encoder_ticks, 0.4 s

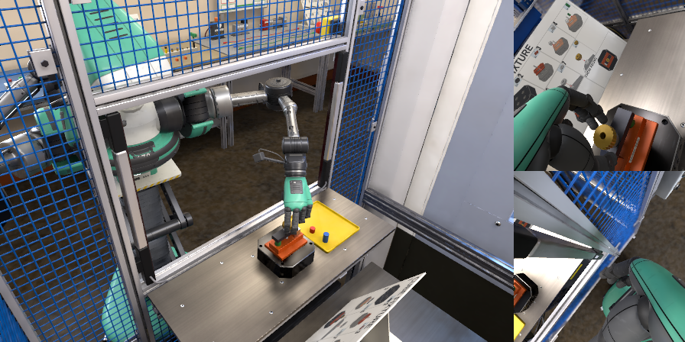R joints 107 58 -32 139 -58 108 -7, 281 -106 378, 18 79 -58, 35 -60 -72, 96, tips 15 -12 123, 21 106 124, 4 106 125, -13 107 122, -28 104 102. L joints 120 72 -110 108 93 -50 3, 543 257 134, -1 0 -100, -84 54 1, 38, tips 15 -20 124, 24 -73 125, 6 -73 125, -10 -41 66, -22 -40 59. Torso joints 192. Base. Camera 1100 -258 821, -67 48 -56, 57 82 2
3261,2706,1683,3631,1386,3282,1965,96,15,-12,123,21,106,124,4,106,125,-13,107,122,-28,104,102,3408,2863,799,3275,3110,1480,2086,38,15,-20,124,24,-73,125,6,-73,125,-10,-41,66,-22,-40,59,192,0,0,2048

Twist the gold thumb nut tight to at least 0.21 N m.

3263,2705,1683,3630,1386,3283,1965,96,15,-12,123,21,106,124,4,106,125,-13,107,122,-28,104,102,3459,2799,751,3381,2763,1283,2834,38,14,-20,124,24,-73,125,6,-73,125,-10,-41,66,-21,-39,60,191,0,0,2048
